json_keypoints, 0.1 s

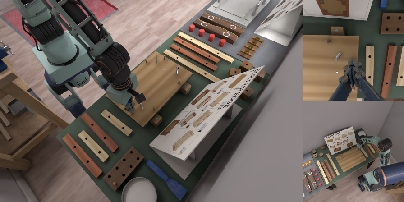R 448 67 111, 0 0 -100, 40 -92 0, 0. Base. Camera 751 -44 706, -40 29 -87, 66 75 -5
{"arm": {"points": [448.0, 67.5, 230.8, 444.4, 76.7, 110.8, 452.4, 58.3, 110.8]}, "base": [0.0, 0.0, 0.000]}

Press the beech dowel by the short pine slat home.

{"arm": {"points": [448.3, 67.5, 219.7, 444.4, 76.6, 99.7, 452.4, 58.3, 99.7]}}
